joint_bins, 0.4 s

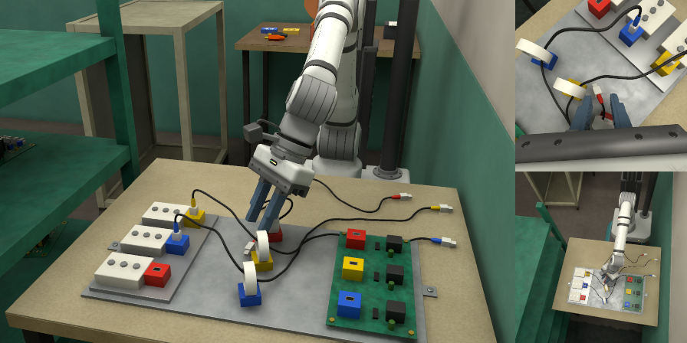R joints 2 17 94 -24 51 -130, 640 -94 62, 32 -33 -89, -65 -76 4, 27. Torso joints 194. Base. Camera 1337 72 519, -87 -21 -45, -23 97 0

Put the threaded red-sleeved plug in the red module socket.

129 128 128 130 128 125 62 128 128 128 128
